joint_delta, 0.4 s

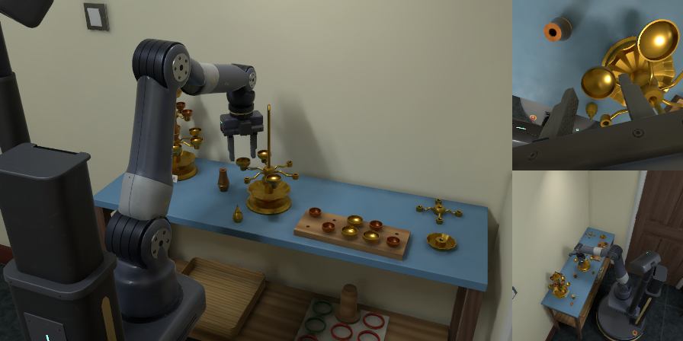R joints 7 26 79 0 75 -45, 508 -55 145, 0 0 -100, 62 -79 0, 50. Torso joints 329. Base. Camera -704 -574 774, 83 33 -46, 36 -93 -1

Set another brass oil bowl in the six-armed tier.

R498426544479551482500 B500500500
